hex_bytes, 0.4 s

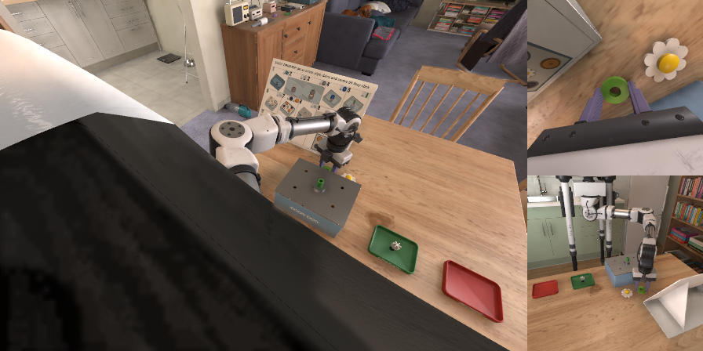R 243 573 492, 0 100 0, 56 0 -83, 43. Base. Camera 589, 0 78 63, 100 0 0

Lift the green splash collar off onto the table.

8047FF8428008008006C8800800800
